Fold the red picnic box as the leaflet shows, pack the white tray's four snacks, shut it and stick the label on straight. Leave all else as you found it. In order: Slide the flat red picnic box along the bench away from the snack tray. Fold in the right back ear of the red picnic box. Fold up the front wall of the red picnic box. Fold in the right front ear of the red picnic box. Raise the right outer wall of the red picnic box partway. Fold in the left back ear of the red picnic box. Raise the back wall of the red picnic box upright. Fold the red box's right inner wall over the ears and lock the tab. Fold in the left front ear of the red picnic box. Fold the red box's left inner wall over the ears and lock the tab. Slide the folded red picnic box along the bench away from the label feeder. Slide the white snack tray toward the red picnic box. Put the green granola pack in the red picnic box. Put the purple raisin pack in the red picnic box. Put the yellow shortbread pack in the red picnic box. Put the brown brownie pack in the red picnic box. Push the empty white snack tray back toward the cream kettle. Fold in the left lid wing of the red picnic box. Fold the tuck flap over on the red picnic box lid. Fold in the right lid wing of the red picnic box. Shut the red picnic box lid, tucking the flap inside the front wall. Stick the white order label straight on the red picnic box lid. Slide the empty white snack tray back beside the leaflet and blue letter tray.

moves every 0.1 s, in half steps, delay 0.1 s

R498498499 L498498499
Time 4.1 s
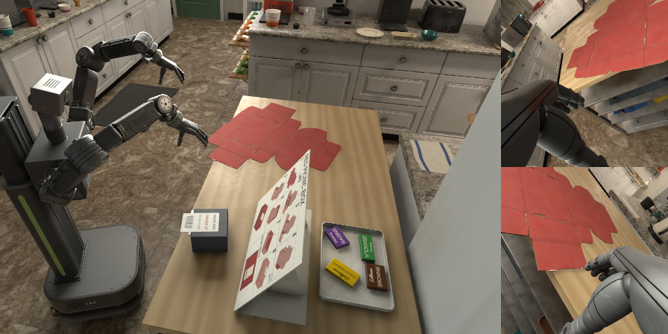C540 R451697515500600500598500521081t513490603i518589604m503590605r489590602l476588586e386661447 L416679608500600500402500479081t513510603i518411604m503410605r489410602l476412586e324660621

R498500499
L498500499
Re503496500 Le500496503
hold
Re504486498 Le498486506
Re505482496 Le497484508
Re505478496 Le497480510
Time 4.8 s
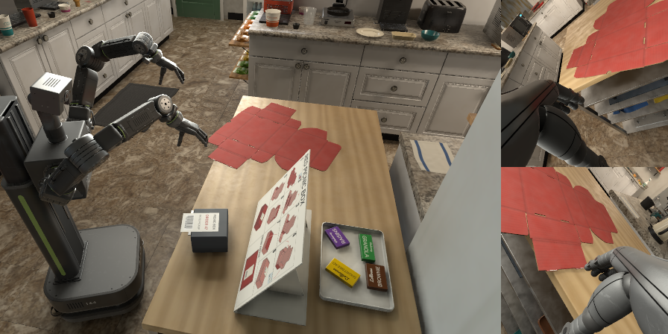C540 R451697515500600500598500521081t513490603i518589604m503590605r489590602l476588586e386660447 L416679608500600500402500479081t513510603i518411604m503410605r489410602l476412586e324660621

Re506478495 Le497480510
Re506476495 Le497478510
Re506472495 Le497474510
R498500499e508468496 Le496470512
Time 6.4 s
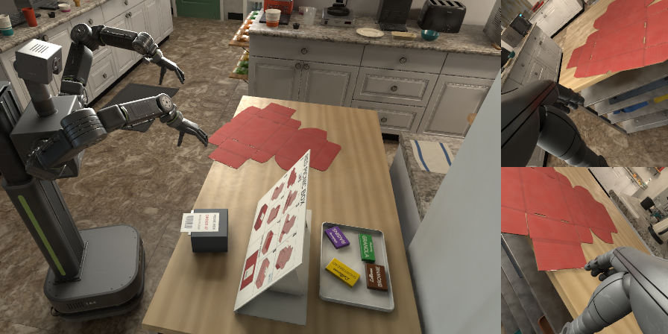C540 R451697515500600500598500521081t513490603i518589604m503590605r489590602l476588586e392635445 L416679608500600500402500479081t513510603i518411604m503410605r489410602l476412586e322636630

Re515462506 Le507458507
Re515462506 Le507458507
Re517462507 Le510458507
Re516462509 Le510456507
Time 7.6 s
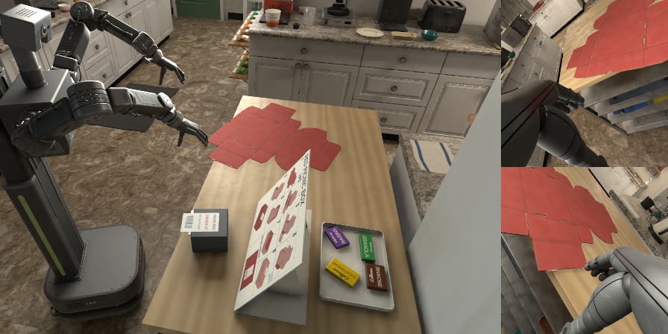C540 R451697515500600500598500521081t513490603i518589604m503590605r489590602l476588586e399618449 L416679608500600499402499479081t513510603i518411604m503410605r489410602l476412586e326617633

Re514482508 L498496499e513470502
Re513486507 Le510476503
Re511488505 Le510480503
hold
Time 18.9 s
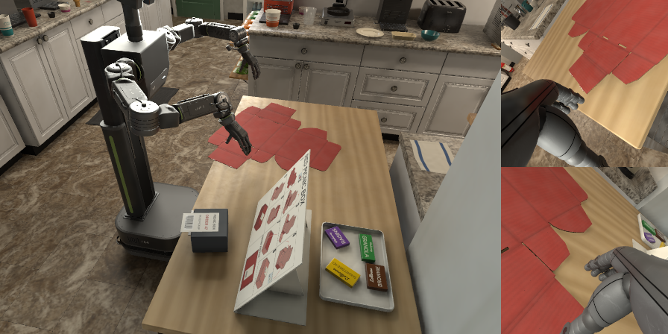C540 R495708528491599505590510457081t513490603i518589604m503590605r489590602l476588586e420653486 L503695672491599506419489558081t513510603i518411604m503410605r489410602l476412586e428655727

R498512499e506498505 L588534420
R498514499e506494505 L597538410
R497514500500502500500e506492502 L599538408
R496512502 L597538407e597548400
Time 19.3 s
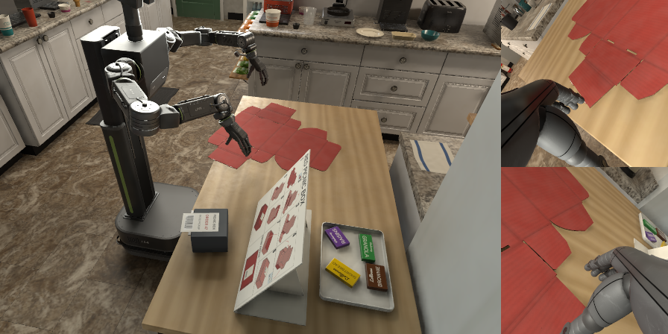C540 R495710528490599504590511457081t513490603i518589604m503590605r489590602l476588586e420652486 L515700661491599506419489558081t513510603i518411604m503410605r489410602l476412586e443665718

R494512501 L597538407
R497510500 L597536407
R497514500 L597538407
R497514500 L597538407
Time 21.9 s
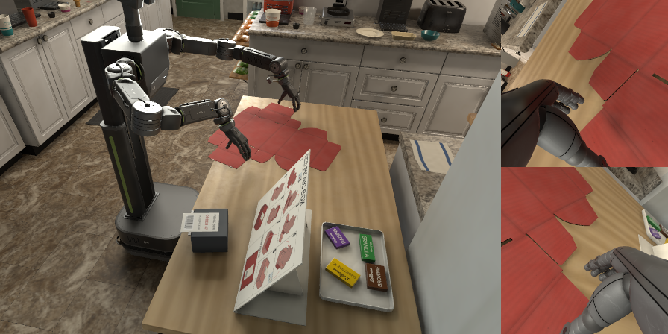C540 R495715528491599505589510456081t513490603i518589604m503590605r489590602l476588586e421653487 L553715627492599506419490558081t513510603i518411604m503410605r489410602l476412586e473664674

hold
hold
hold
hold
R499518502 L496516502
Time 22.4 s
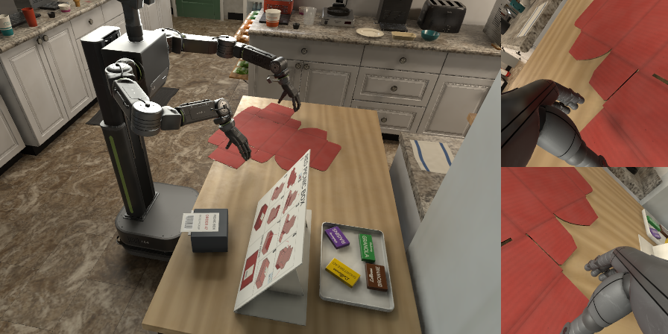C540 R495715528491599505589511456081t513490603i518589604m503590605r489590602l476588586e421653487 L554715627492599506419490558081t513510603i518411604m503410605r489410602l476412586e474660674

R499536502 L496534502
R498546503 L496546502
R496542502 L496542502
R492528504 L492528504
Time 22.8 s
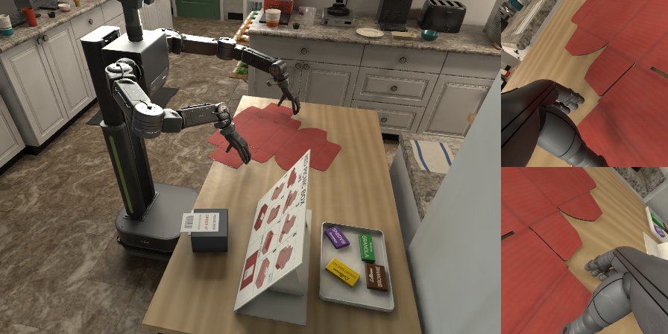C540 R495721528490599505589511456081t513490603i518589604m503590605r489590602l476588586e421655487 L553721627491599506419490558081t513510603i518411604m503410605r489410602l476412586e474663673

R488512506 L488512506
R487504508 L484504508
R487502508 L480504510
R495502504500492503500m500496501 L463502517502492501500m500503501
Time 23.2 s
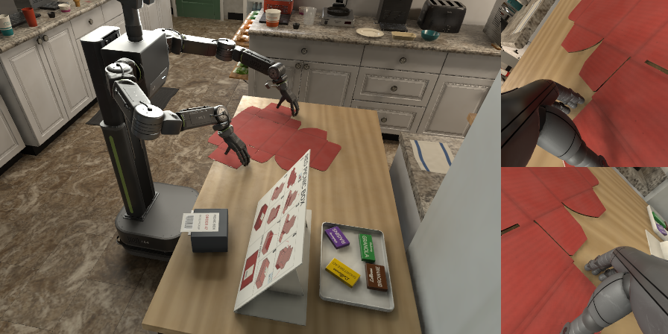C540 R493723529491600504589510456081t513490603i518589604m503593604r489590602l476588586e421657487 L552723628492600506419490558081t513510603i518411604m503407604r489410602l476412586e473664676

R502500501500484503500 L440502525502484501500m500504501
R507500500502478501500m501494502 L419500533502476501500m500506502e472478586
R510500500502476501500m502494502 L413500535499474502500e464482587
R511502498502476501500 L410500536499472502500m501506501e461486581
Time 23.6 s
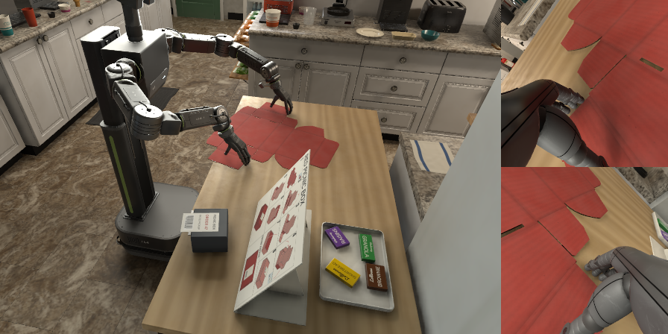C540 R494723529491600503593510464081t513490603i518589604m502590605r489590602l476588586e421657487 L543723631493600506414491550081t513510603i518410604m503409605r489410602l476412586e470663685

R512502497502474501500 L411502534499472502500e460492572
R512502497502474501500 L413502535500472503500e461492563
R514502495502474501500m502501500 L417500533500474503500e461494558
R514502498499474502500m502503500 L426500530500478503500e466496547
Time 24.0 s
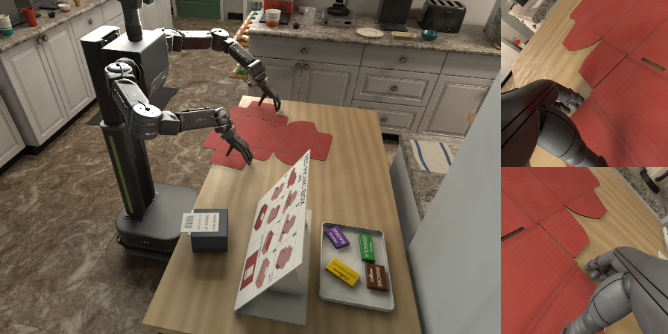C540 R496722528490599502597510479081t513490603i518589604m503585606r489590602l476588586e420656487 L527723638492600504407491534081t513510603i518411604m504412605r489410602l476412586e461660701

R512502497499476502500m502505500 L438500524500482503500m499501501e471498536
R508502499m501506500 L459500515500488503500e486496519
R504502498502490501500 Le494498508
Rm500505499
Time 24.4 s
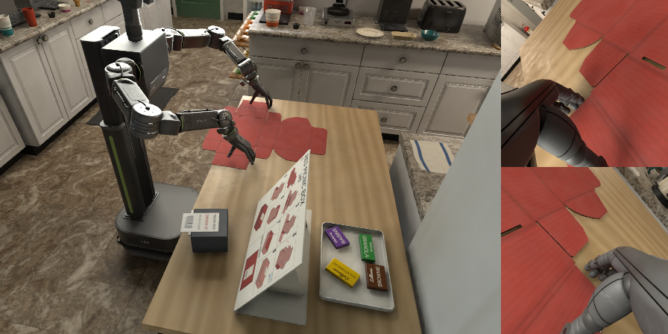C540 R498722528490599500599510489081t513489603i518589604m504587606r489590602l476588586e420655487 L519723641491600503404491527081t513510603i518411604m504410606r489410602l476412586e458660706

Rm500506499
Lm500502500
Rm499505499
B495500500
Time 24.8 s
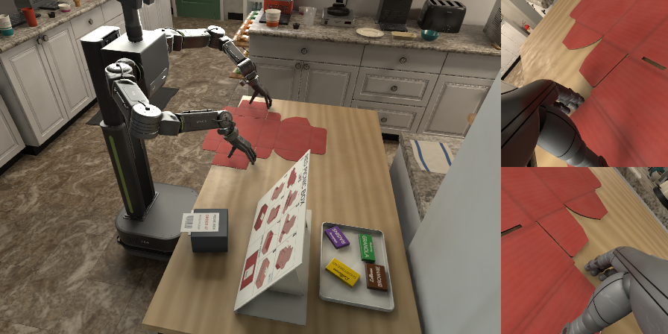C540 R498722527490599501599510491081t513489603i518589604m504590605r489590602l476588586e420656487 L519723641491600503404490526081t513511603i518411604m503410605r489410602l476412586e457660706

B483502500
Rm499502500 B468504500
Rm500496502 Lm500505501 B460505500
Rm500492503 Li500502501m500506501 B461504500
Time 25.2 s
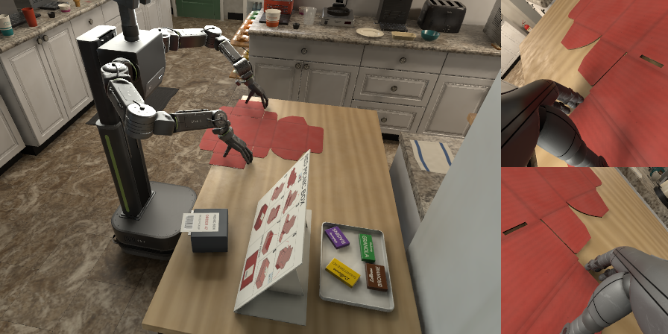C540 R491723530490599501599510491081t513489603i518590604m503598603r489590602l476588586e413655488 L511723643491600503404490526081t513511603i518409604m503408605r489410602l476412586e451659708

Rm500493502 B473503500
Lm500499500
Rm500498500 Lm500498500
hold
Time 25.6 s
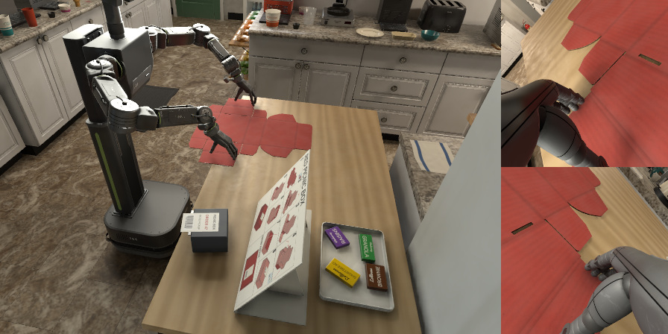C540 R480722533490600501599510491081t513489603i518589604m503588606r489590602l476588586e403656492 L500722647491600503404490526081t513510603i518411604m503414605r489410602l476412586e440660711

Lm500496500
Rm500510500 Lm500495500
Rm499512499 Lm500495500
Rm499513499 Lm500496500
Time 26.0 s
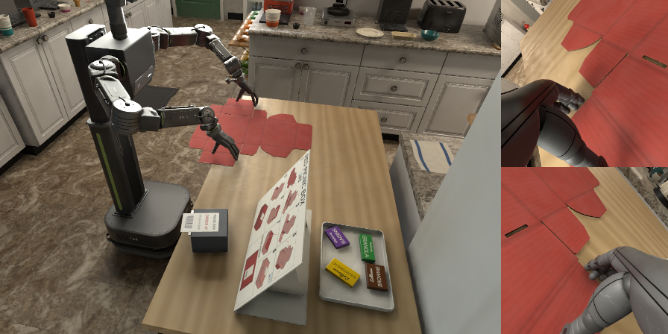C540 R481722533491600501599510491081t513489603i518589604m504585605r489590602l476588586e403656492 L501723646490600503404490526081t513511603i518411604m503411605r489410602l476412586e440660711

Rm499511499
Rm499510499
hold
Lm500497499
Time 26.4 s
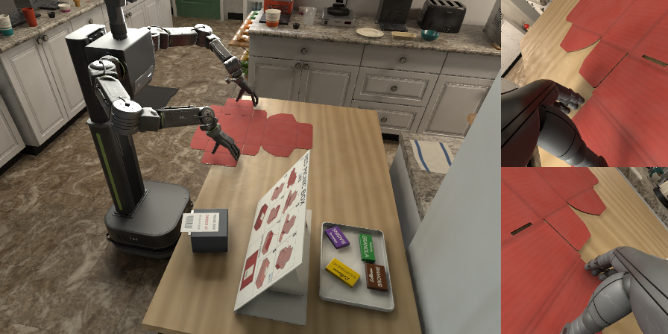C540 R481722533491600501599509491081t513489603i518589604m503592604r489590602l476588586e403656492 L501723646490599503404490526081t513511603i518411604m503410606r489410602l476412586e440660711

Rm500505500
Rm500503500
R502500497501494498500 L500492497500500500500m500499500
R508498489502482497500m500502500 L502476494
R517496480504468495500m500501501 L501462481498504499500m500501500
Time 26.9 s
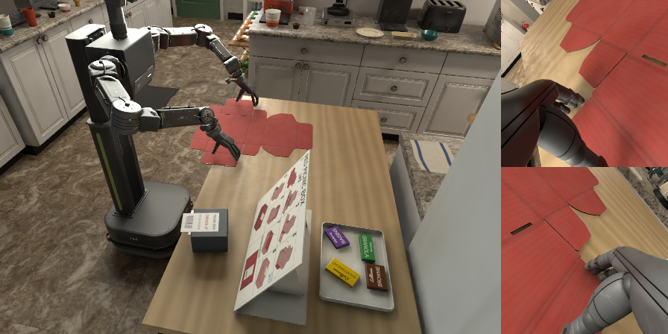C540 R482722533491600501599509492081t513489603i518589604m503594605r489590602l476588586e403656492 L502722646490599503404490526081t513511603i518411604m503408605r489410602l476412586e440660711

R520490475505460494500m500496501 L491462461500508497500m500502500
R520488472504456491500m500495500 L478470442500510497500
R521488471504456491500 L468482425500514497500
R523490472504456491500 L465492415498516496500
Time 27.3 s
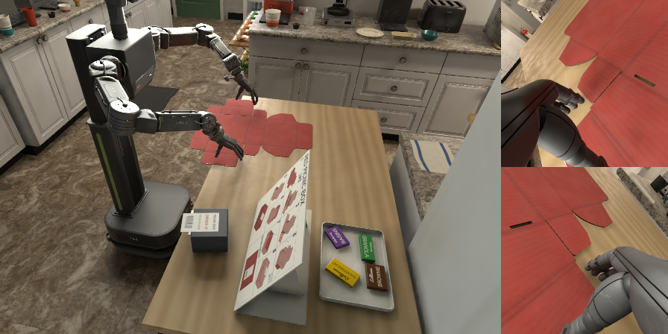C540 R485721529494600501599505515081t513490603i518589604m503591605r489590602l476588586e401655491 L500717639492600503405491530081t513511603i518411604m503409605r489410602l476412586e442658710

R526492472504456491500 L464496410498518496500e531502458
R524492473504456491500 L464498407495516496500
R523492472504454491500 L463498409498516496500
R523490472504454491500 L461498407498516496500
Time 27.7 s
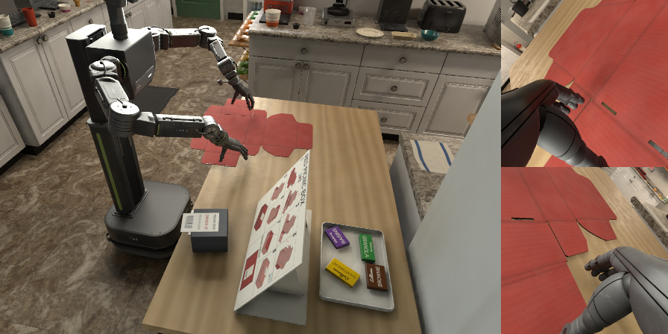C540 R490720524498600503592500540081t513490603i518589604m503590605r489590602l476588586e401656491 L495716624494600503408493539081t513511603i518411604m503410605r489410602l476412586e447659703

R522490474504454491500 L463498409498518496500
R523490475504456491500 L463498409495518496500
R523492475504456491500e539524528 L463498409495518496500
R523492475504456491500e544520534 L461498410496518495500
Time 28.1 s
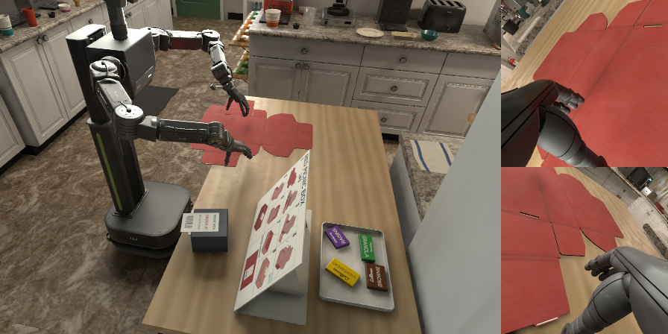C540 R494719519502600506578495562081t513490603i518589604m503590605r489590602l476588586e403661493 L489716609496600502413496548081t513511603i518411604m503410605r489410602l476412586e452661694

R523492475505454489500e553518543 L460498409498518496500
R523490475505454489500 L461498410498516496500
R524492473504454491500 L463498409497516498500
R518492479503460492500 L467498419497514498500e515504435
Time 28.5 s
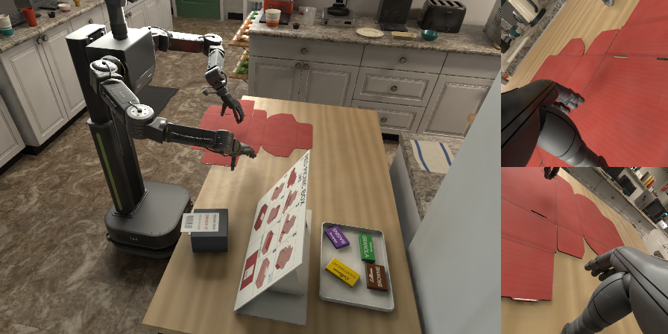C540 R499717514505599511559488580081t513490603i518589604m503590605r489590602l476588586e411664499 L483716593499600501418498557081t513511603i518411604m503410605r489410602l476412586e455662683

R511494488502474494500 L476498448497510498500
hold
hold
hold
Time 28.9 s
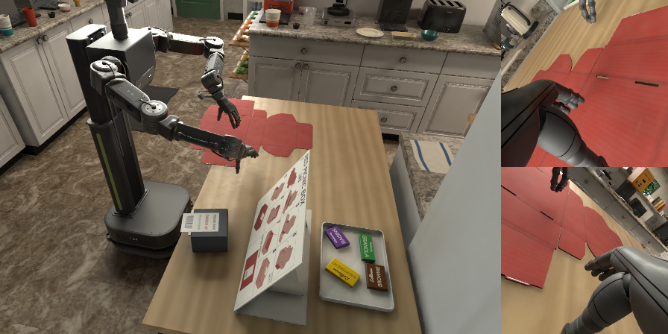C540 R501717512507599513546485587081t513490603i518589604m503590605r489590602l476588586e421665509 L480716584500600500421500561081t513511603i518411604m503410605r489410602l476412586e457663675

hold
hold
hold
R496496505 L500500503
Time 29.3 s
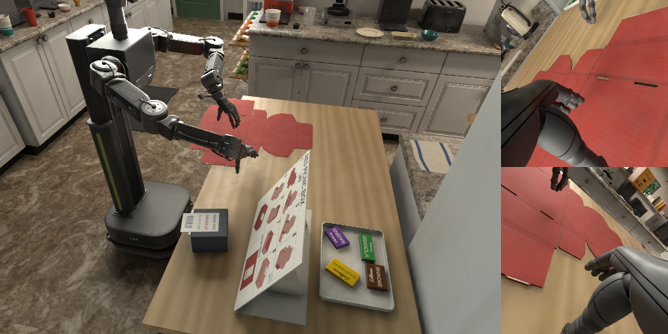C540 R501717512507599513546486587081t513490603i518589604m503590605r489590602l476588586e421665509 L479716584500600500421500561081t513511603i518411604m503410605r489410602l476412586e457663675

R494496505 L499500504
R494496505
hold
hold
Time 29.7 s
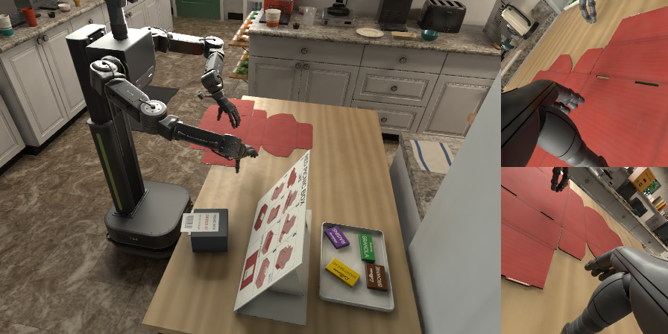C540 R501717512507599513546486587081t513490603i518589604m503590605r489590602l476588586e420664508 L480716585500600500421500561081t513511603i518411604m503410605r489410602l476412586e457663675

hold
Rt502501500i500501500
Rt522515502i501508496m500505500r500502500
Rt545540494i502516491m500514497r499509497l499502498
Rt547563477i504527481m501525492r498520490l496505497
Rt521574463i504526479m501530484r497522487l493511491
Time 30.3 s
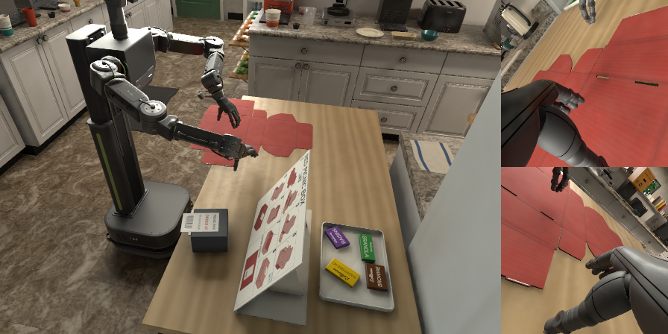C540 R501717512507599513546486587073t548514603i519599600m503600603r489596600l476588586e420665508 L480716585500600500421500561081t513511603i518411604m503410605r489410602l476412586e457663675

Rt492560465m501520487r497520485l491514487
Ri501507492m500510491
Rt486514493m500506494r499506494
Rt493505497i501503497m500504497r499503497
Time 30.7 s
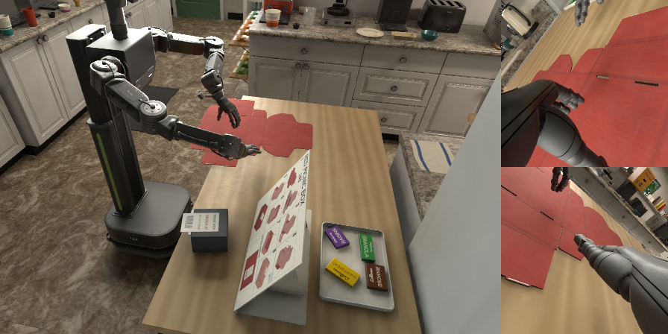C540 R501717512507599513546486587028t555581565i522618585m504625589r486619585l468601575e420665508 L480716585500600500421500561081t513511603i518411604m503410605r489410602l476412586e457663675

R496502505t495503499m500502498l500502498 L499506502
R496512505 L498528503
R495524506i500502497r500501498l500500499 L498544503
R495530506m500499500l500500499 L498548503
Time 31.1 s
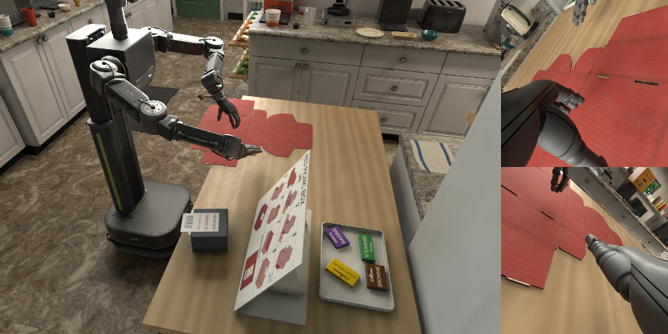C540 R501717512507599513546486587024t547587563i523620583m504627588r485622582l467603572e421665508 L480717585500600500421500561081t513511603i518411604m503410605r489410602l476412586e457664675

R495532506m500499500r500500499 L498536503501502496500
R495532506t501500500m500503496r500499501 L495520504498502486500
R495532506 L492506501496500475500
R495532506 L490502503495500469500m500501501
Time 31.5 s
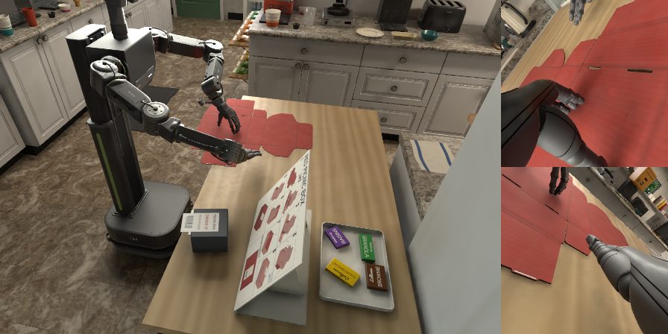C540 R501724513507599513546486587023t547587563i522619583m504625591r485622582l467603571e422668511 L480724585504600499422504562081t513511603i518411604m503409605r489410602l476412586e456669675

R497532508t498501500 L490500503495500466500
R496532505t497501500 L490498503495500466500e495516504
R496528512 L490498503495500469500
R499516529t499500500
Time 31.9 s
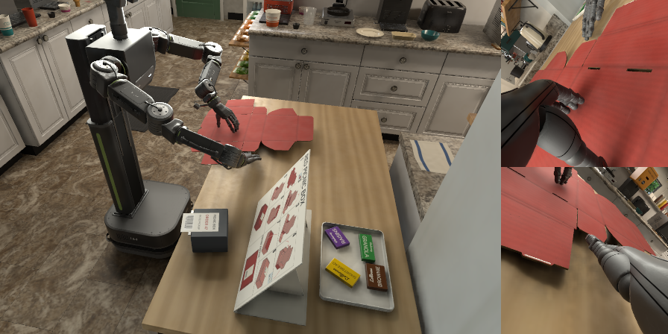C540 R501729513507599513546486587023t546587563i522619583m504626589r485621582l467603571e425670516 L479724585520598497423518562081t512511603i518411604m503410605r489410602l476412586e455671676

R500506544t501500500m500499500
R501498553m500503496 Lt501500500
R499496549t501500500m500502497 L500500503500500503500
R499494536m500503496 L503502502503500517500
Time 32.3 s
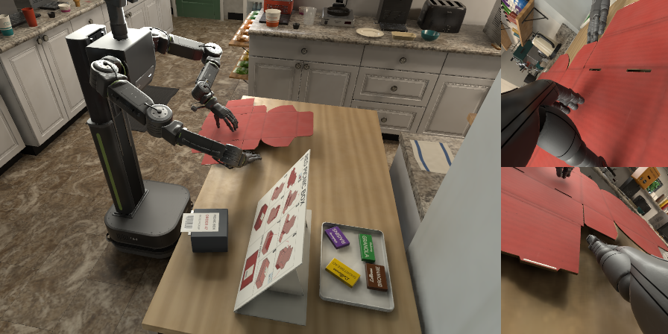C540 R502731520507599512546486587023t546587563i522619583m504626590r485621582l467603571e421672512 L478724585528596496425525562081t512510603i518411604m503410606r489410602l476412586e455672676

R498490523t501500500m500503496 L509504501504500532500
R498486516t499500500 L509504501505500541500
R496484512t499500500i500501498e497488493 L508506499507500545500t501500500
R497484510t498501500i501502497 L507508500506500546500
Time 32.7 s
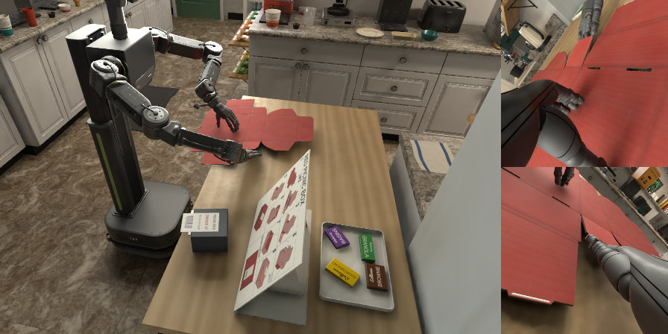C540 R502730524507599512546486587023t547587563i522619584m504626589r485621582l467603571e420672510 L479724585511599499422510562081t513511603i518411604m503410605r489410602l476412586e456669675

R498480513t500501500 L507510500505500541500
R501470526496500502500t502500500i501503495 L504510501503500527500
R503462537492500504500t501500500i501503495 L502514501m501500501
R506460546488500506500i501503494 L500516503503500510500t499500500m501500502
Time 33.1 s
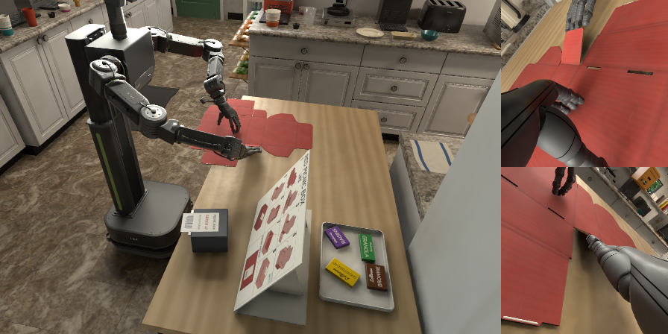C540 R501727526506599512546486588022t547587562i522618585m504626589r485621582l467603571e419670509 L480723585494600500422495562081t513511603i518411604m503410604r489410602l476412586e457666674

R508464553488500506500t501500500i501504494
R508470560487500508500t499500500i501504493 Lm502499502
R510482564487500508500t501500500i501503493 Lm501499503
R509496563487500508500m500502497 Lm501499503
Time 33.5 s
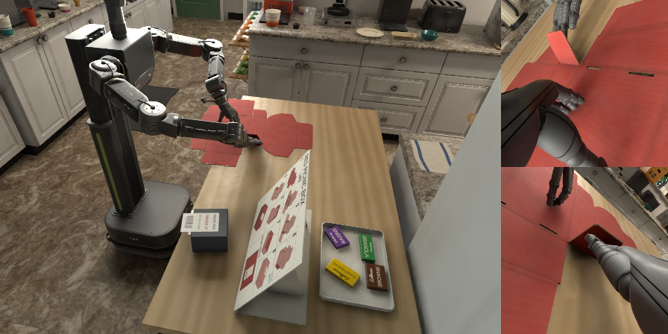C540 R502721534503600505547494588024t548587562i522619583m504626589r485621582l467603571e420665508 L480723585492600500422494562081t513511603i518411604m503411604r489410602l476412586e457666674

R510510561487500508500e525488530
R509528556489500505500i500499502m500503496e527496532 Lm501498502
R507532545492500504500t499500500m501504495
R503526527
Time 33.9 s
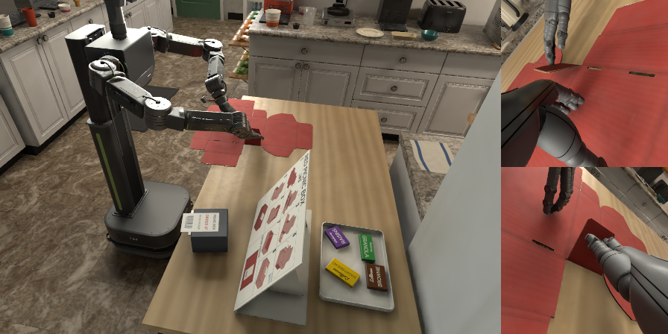C540 R504722544498600497547504588024t548587562i523621579m503625590r485621582l467603571e425663514 L480723585493600500422495562081t512511603i518411604m503411605r489410602l476412586e457666674

Ri500499502m501504494
R500506503i500500501m501504494
Rm501504494 Lm501497502
Rm501503494
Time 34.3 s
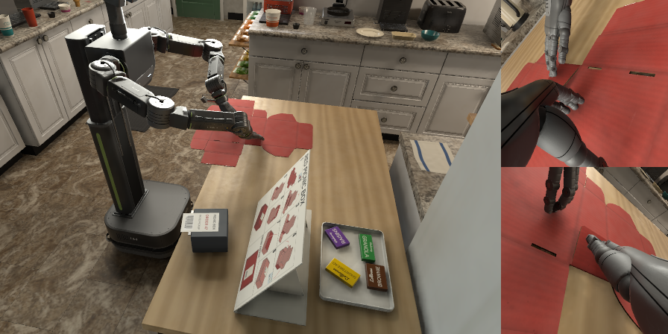C540 R504725547498600496547505588025t547587562i523620582m504628587r485621582l467603571e426664515 L480723585493600499422495562081t512511603i518411604m504411605r489410602l476412586e457666674

Rm500503494
Rm500503493 L497520500m500497501
Ri500500499m500504493
R505502496m500504492
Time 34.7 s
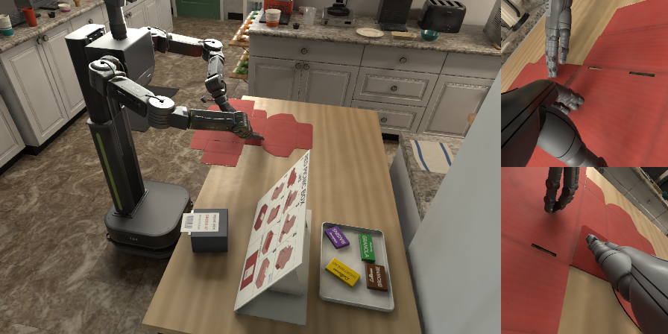C540 R504725547498600496547505588026t547587562i523620582m504631582r485621582l467603571e426664515 L480722585493600499422495562081t512511603i518411604m504411606r489410602l476412586e457666674

Rm500502495 Lm501496500
Ri500499501m500500499 Lm501496500
R501502498i499499501m500497506
Rm500497507
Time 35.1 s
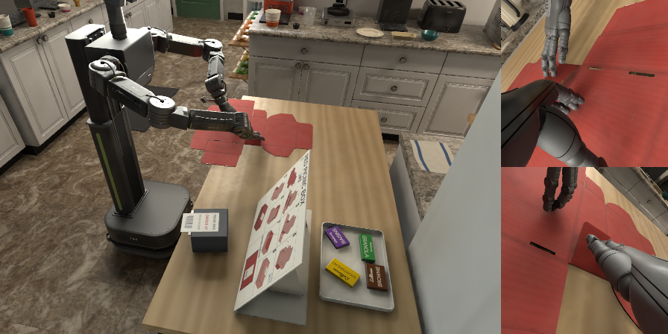C540 R505725547498600496547505588028t547587562i523620581m504634577r485621582l467603571e426664515 L480723585493600499422495562081t512511603i518411604m503411605r489410602l476412586e457666674

hold
Lm500496501
Rm500496505
Lm500495501
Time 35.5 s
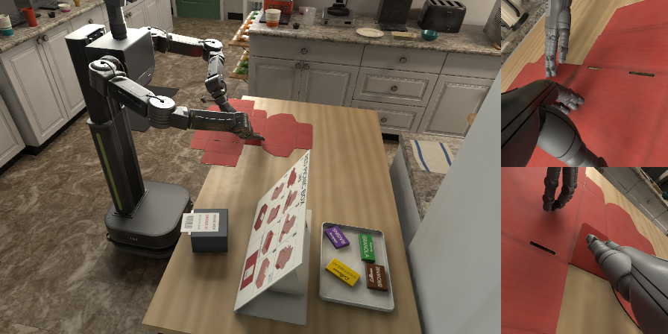C540 R504725547498600496547505588026t547587562i522619582m504632582r485621582l467603571e426664515 L480723585493600499422495562081t512511603i518411604m503411605r489410602l476412586e457666674

Rm500496505
Rm500496504
Lm501495501
Rm499497503
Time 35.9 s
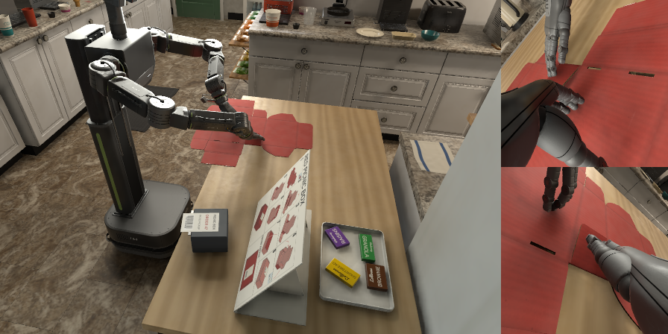C540 R504725547498600496547505588025t547587562i522619582m504629586r485621582l467603571e426664515 L480723585493600499422495562081t512511603i518411604m503411605r489410602l476412586e457666674

hold
R499490482503500500500
R494470454508500496500
R490464421515500493500m500499501 Lm501494500
